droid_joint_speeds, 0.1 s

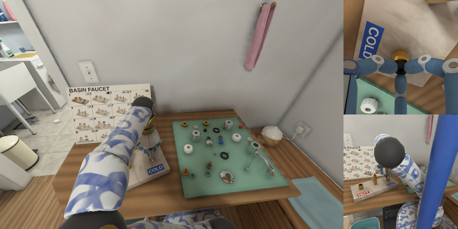R joints 81 -46 78 111 45 84 -24, 379 184 71, 0 0 -100, 99 16 0, 13, tips 0 -14 133, 13 7 132, -13 7 132. Torso joints 374. Base. Camera 25 139 570, 77 -11 -62, -14 -99 0

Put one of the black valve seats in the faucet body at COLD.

[0.00, -0.01, 0.02, 0.01, 0.02, -0.02, 0.01, 1.00, 0.000, 0.000, 0.000, 0.000, 0.000, 0.000, 0.000, 0.000, 0.000, 0.000, 0.000, 0.000, 0.00]
